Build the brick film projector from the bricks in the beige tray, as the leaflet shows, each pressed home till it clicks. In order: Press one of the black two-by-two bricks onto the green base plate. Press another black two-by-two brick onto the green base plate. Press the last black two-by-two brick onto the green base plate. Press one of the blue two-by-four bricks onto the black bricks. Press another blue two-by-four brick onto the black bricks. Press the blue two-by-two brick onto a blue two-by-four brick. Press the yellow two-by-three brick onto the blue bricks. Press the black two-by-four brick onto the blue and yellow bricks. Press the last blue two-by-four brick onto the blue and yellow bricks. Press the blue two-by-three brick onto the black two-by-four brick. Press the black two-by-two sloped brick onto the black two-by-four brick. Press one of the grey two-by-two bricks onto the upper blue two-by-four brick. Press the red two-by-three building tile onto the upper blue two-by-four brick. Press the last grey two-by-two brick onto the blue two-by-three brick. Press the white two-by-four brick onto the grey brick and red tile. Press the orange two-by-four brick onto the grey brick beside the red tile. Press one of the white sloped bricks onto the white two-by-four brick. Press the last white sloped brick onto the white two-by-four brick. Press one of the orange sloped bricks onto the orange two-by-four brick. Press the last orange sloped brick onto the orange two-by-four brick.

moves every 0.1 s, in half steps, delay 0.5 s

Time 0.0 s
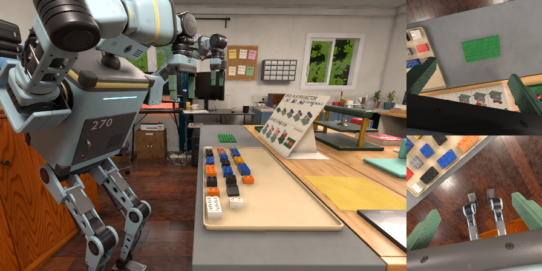C514 R484509416500600500460500408110e432467360 L520497523501600500541500591110e463461571

hold
B501498500
B504494500
B509488500
B514481500
B517475500
B520471500
B522468500
B524466500
B525466500
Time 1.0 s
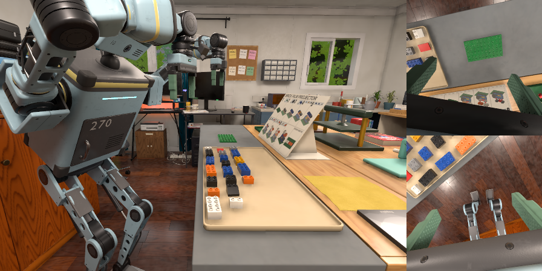C514 R485509410500600500460500408110e433467354 L522497517501600500541500591110e464461565

B524466500
B523467500
B521470500
B518474500
B515479500
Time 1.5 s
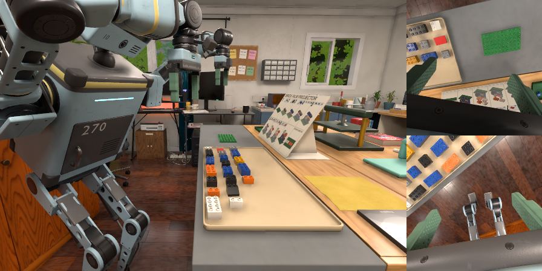C514 R489509389500600500460500408110e437467333 L526497496501600500541500591110e468461544

B512484500
B507490500
B503496500
hold
hold
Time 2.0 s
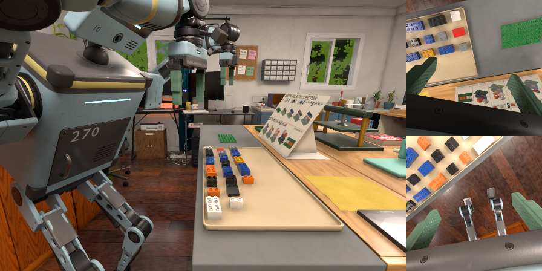C514 R493509370500600500460500408110e440467314 L529497477501600500541500591110e472461525

hold
hold
hold
L500500503
L501502506498500499500
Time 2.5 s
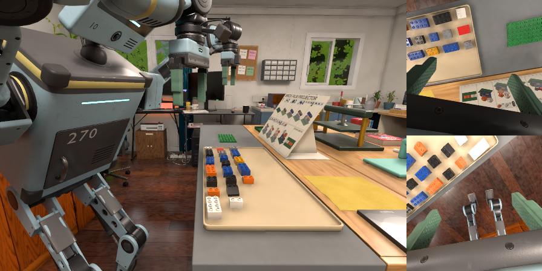C514 R494509368500600500460500408110e441467311 L530497475501600500541500591110e472461522

L503506510
L503508512497500498500e491506511
L504512518494500498500e488510516
L504514524492500497500e485516522
L506518525492500497500e486522524
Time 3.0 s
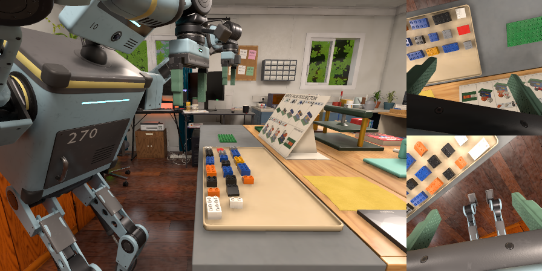C514 R494509367500600500460500408110e441467311 L530497475501600499541500591110e472461523

L506524528492502494500e486526527
L507528526489504494500e484532530
L506532525489504494500e484536530
L508538522488504493500e486542530
L509542517487506494500e486546530
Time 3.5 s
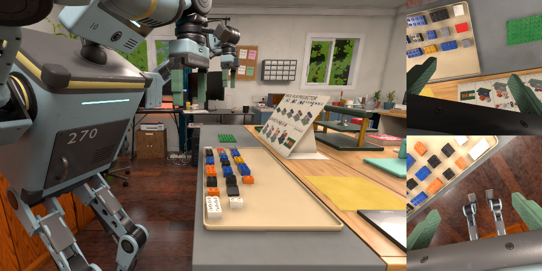C514 R494509367500600500460500408110e441467311 L531501480504600494541504591110e469465528

L508546512485508493500e492550527
L508552503485512493500e493554525
L508554493485512493500e498558522
L507556485485514496500e505562517
L506558477485516496500e511568512
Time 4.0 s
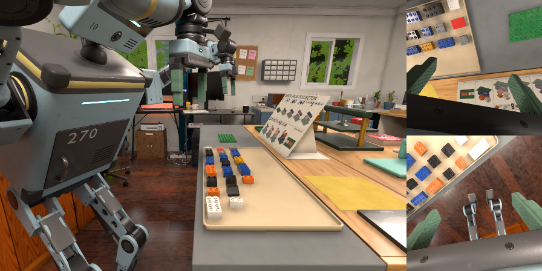C514 R494509367500600500460500408110e441467311 L533510486509598483545511589110e465475536

L503560467486516499500e516566505
L502560456487518500500e524564499
L500558449489520501500e532560492
L497554439490522503500e535558485
L492552433493522505500e543556478
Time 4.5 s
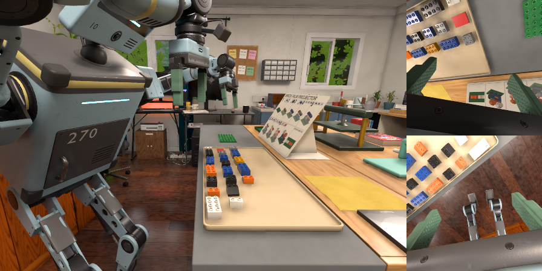C514 R494509367500600500460500408110e441467311 L535525484511594468556521580110e466492541

L492546427496524505500e548544472
L489540420498526503500e553538463
L486534415500530503500e558532456
L485528416503532500500e553524455
L484522421504530498500e553510453
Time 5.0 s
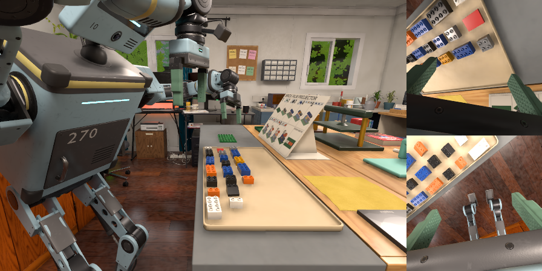C514 R494509367500600500460500408110e441466311 L535541469502590457570530565110e474509538

L481518424507530498500e552504447
L480512428509530495500e549496447
L481510434512530492500e545486449
L482508442513528490500e541480451
L484502449513526490500e537476450
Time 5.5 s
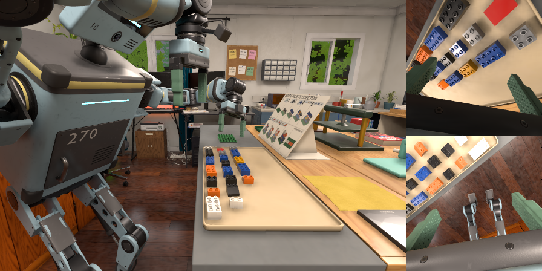C514 R494509367500600500460500408110e441467311 L531550447489591460585530544110e489516527

L486502456515524491500e534472451
L489502463516522490500e530472452
L491500470514522488500e525470456
L493498477514520488500e519466464
L496498482513516490500e516466464
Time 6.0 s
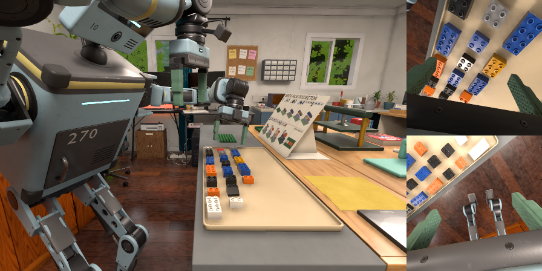C514 R494509367500600500460500408110e441467311 L526552429486596474596520522110e501512512

L497496485513514490500e513468467
L499496489512512492500e510476475
L501498493509510492500e507480478
L501498496508506493500
L500498497507504495500e504484488
